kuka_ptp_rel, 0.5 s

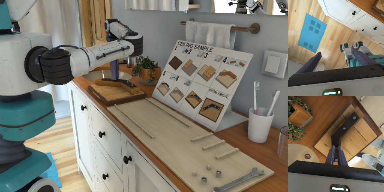R joints 95 22 -84 72 92 -99 140, 546 -126 75, 0 0 -100, -100 0 0, 13. L joints 155 68 -115 121 -51 108 -125, 290 300 223, 0 0 -100, 0 -100 0, 128. Torso joints 346. Base. Camera -497 -796 439, 84 41 -36, 43 -90 -1

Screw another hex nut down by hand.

R: PTP_REL {A1 -0.23, A2 0.06, A3 0.36, A4 0.14, A5 -0.28, A6 -0.12, A7 10.60}
R: GRIP(18.7)
